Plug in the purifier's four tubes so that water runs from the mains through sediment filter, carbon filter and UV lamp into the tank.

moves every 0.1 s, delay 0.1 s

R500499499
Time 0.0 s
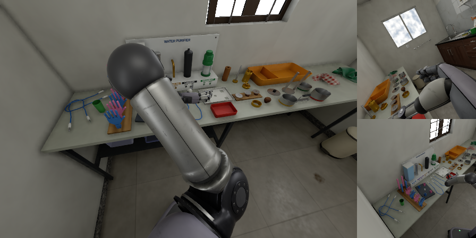C550 R525583368556514582583493445080t513490603i518589604m503590605r489590602e481525298 E450550

B503500497
B511498488
B522496476
B533494464
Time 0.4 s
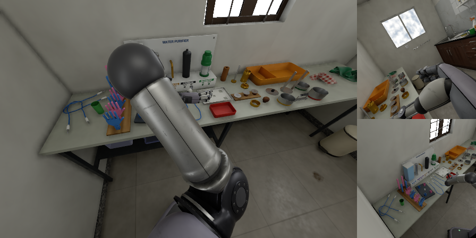C550 R524583368556514582583493445080t513490603i518589604m503590605r489590602e480525298 E450550

B543493453
B551491444
R498500500 B557489436
B562487430
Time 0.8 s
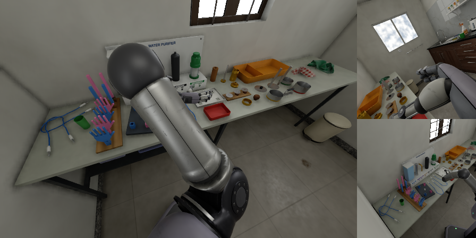C550 R525583368556514582583493445080t513490603i518589604m503590605r489590602e481525296 E450550

B566486427
B567486425
B567486426
B564486428
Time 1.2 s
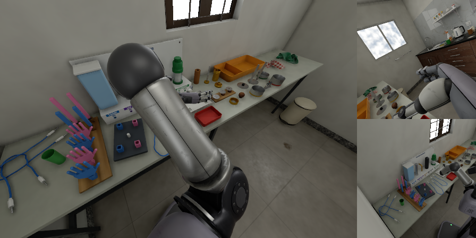C550 R525583368556514582583493445080t513490603i518589604m503590605r489590602e482525294 E450550

B560488433
B554489440
B547491448
B538493458
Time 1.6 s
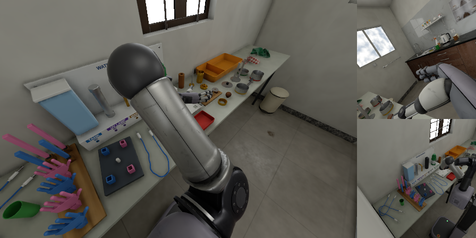C550 R525583368556514582583493445080t513490603i518589604m503590605r489590602e482525295 E450550

B528496469
B517497481
B507499492
hold
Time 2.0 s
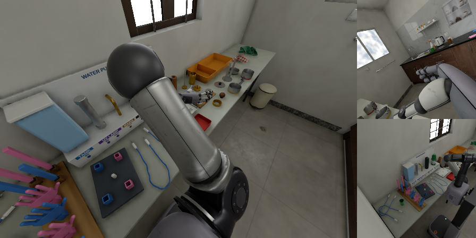C550 R525583367556514582583492445080t513490603i518589604m503590605r489590602e482525296 E450550

hold
hold
hold
hold
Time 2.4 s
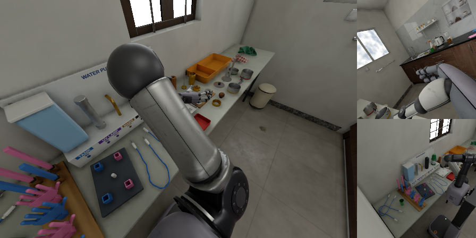C550 R524583368556514582583493445080t513490603i518589604m503590605r489590602e481525298 E450550

hold
hold
hold
Ri499500500m500493500r500498500
Ri497500500m500474495r500479500
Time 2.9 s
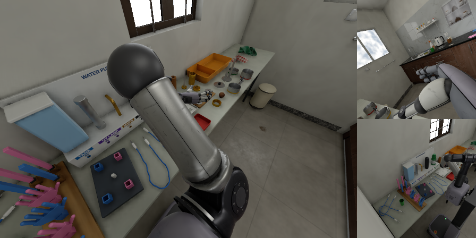C550 R525583368556514582583493445080t513490603i518589604m503590605r489590602e481525298 E450550

Ri496500500m501455478r501453487
Ri496500500m502456461r502449465
Rm501473463r502466454
Rr501489468
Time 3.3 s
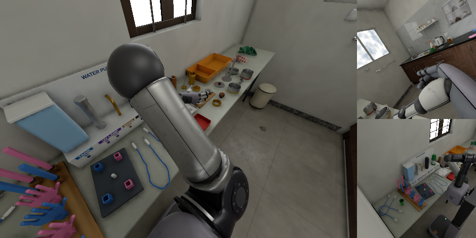C550 R525583368556514582583493445065t513490603i514589604m504546586r490546590e481525298 E450550

Rr501498485
Rr500500495
Rm500500499
R499503499498499500500
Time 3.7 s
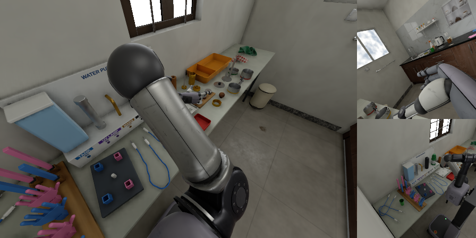C550 R525583368556514582583493445060t513489603i513588604m505537563r492534557e481525298 E450550

R498511499493498499500e505501506
R496523499485495498500e510502513
R493536499476492498500e516503521
R489549498468488498500e522505527
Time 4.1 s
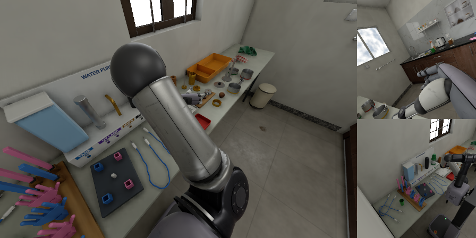C550 R524586368554519582584488447060t513489603i513588604m505537563r491534556e482525300 E450550

R483559495462484498500e528508532
R475566491458480499500e535512536
R466568486456475500500e541515538
R457566482456471503500e546519538
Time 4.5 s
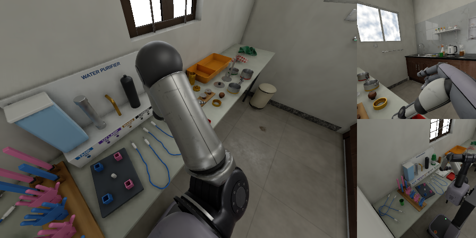C550 R519606367542551575590469470060t513489603i513588604m505537563r491534556e490527309 E450550

R449559479459468506500e551522536
R443547478463465508500e554526533
R439533480469464511500e557529529
R438517483476464513500e557531524
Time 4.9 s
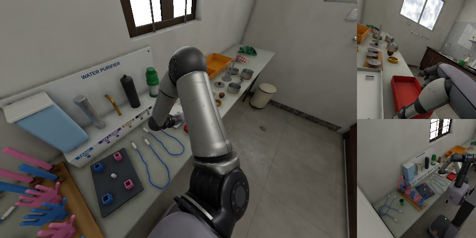C550 R502628360516584552593470519060t513489603i513588604m505537563r491534556e506534322 E450550

R441502489484467514500e556532519
R448489495491470515500e553532513
R457479501497475514500e549530508
R467474505501480512500e543529505
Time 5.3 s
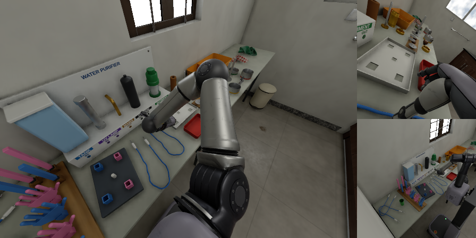C550 R481632355487594532581492558060t513489603i513588604m505537563r491534556e524545329 E450550

R476473507503485510500e536525502
R484476507504489508500e528520500
R491482506504492506500e521513498
R495488503e513508499
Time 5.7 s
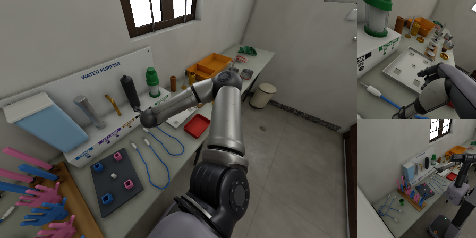C550 R471624357469591529568500574060t513489603i513588604m505537563r491534556e536553330 E450550

hold
hold
hold
hold
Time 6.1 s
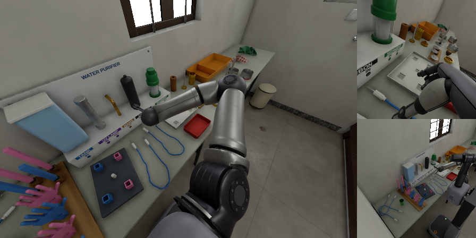C550 R470621358465589529565500576060t513489603i513588604m505537563r491534556e539555330 E450550

hold
hold
hold
R500499498
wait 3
E501500
E516503
E542507
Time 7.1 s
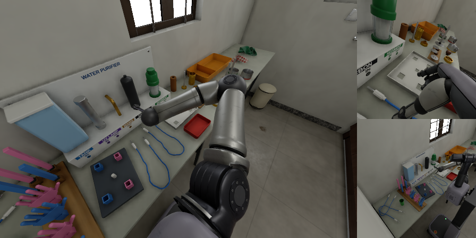C550 R470621358465589529565500576060t513489603i513588604m505537563r491534556e540555330 E450550

E568511
E578512
E565510
hold
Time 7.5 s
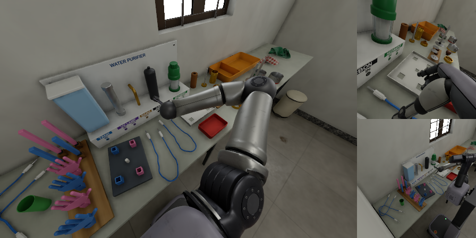C552 R499620362473589536580500560060t513489603i513588604m505537563r491534556e560555319 E463552

hold
hold
hold
hold
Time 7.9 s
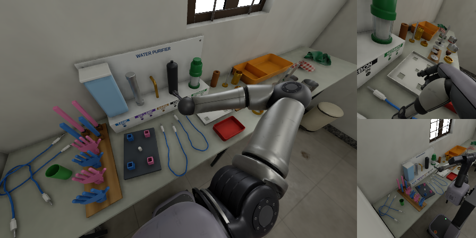C553 R516620361478589540587500548060t513489603i513588604m505537563r491534556e571554310 E471553

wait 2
R498505502t500508501i500492501
R497512504t500512501i500488501
R495525510500501500500t500513501i500488501
R494536515t500512500i500493499
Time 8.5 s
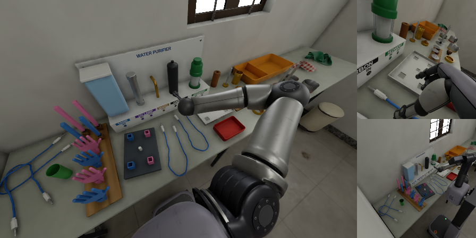C553 R516622362478589540588500548046t513498604i513578607m505537563r491534556e570554311 E471553

R492543518500502500500t500512500i500493499
R492544518t500513500i500491499
R493537514t500512500i500489500
R495526510t500510500i500489500
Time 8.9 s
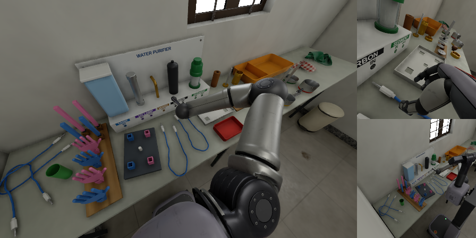C554 R514636367479589540589500546027t513512605i513568605m505537563r491534556e562556316 E471553

R497514505t500504499i500494499
Rt502522494i503477493m500500498r500500498
Rt500502500i500498500m501500500r500499500
Rt501516495i502484495m500500499r500500499
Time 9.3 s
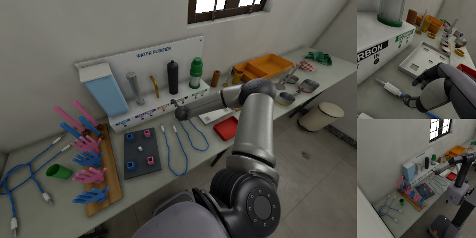C554 R513642370479589540589500547004t514527603i514551603m505537562r491534555e557558319 E471553

Rt499492502i498509503m500500501r500500501
hold
Rt499490503
hold
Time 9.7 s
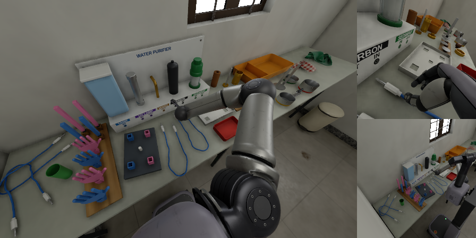C553 R513642370479589540589500547010t513524604i513555605m505537562r491534555e557559319 E471553

R500498499
hold
hold
hold
R498503503
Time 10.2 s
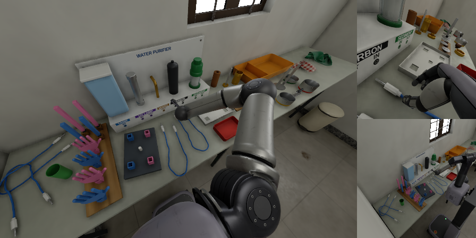C553 R513641370479589540589500547014t513521605i513557605m505537562r491534555e557558319 E471553

R496508506
R494514510
R493519512
R494519512
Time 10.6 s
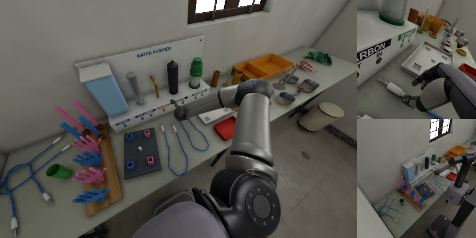C553 R512644372479589540589500546014t513521605i513557605m505537562r491534555e555559320 E471553

R495518510
R495515507
R496512505
hold
